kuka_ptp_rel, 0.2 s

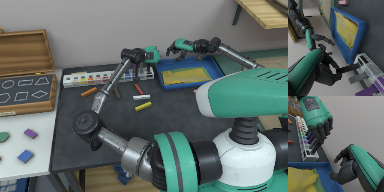R joints 103 29 -73 78 86 -37 -6, 724 29 904, 31 36 -88, 56 68 48, 17, tips 15 24 124, 15 69 126, 6 43 74, -10 40 66, -21 39 59. L joints 100 52 -66 93 92 -46 -74, 712 146 914, 79 -2 -61, 5 100 2, 3, tips 16 -32 125, 16 -56 126, 7 -45 64, -10 -43 57, -22 -41 52. Torso joints 92. Base. Camera -183 343 1593, 69 -13 -72, -18 -98 1

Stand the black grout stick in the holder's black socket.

L: PTP_REL {A1 -0.08, A2 0.04, A3 -0.05, A4 0.18, A5 -0.15, A6 0.11, A7 0.16}
L: GRIP(0.0)
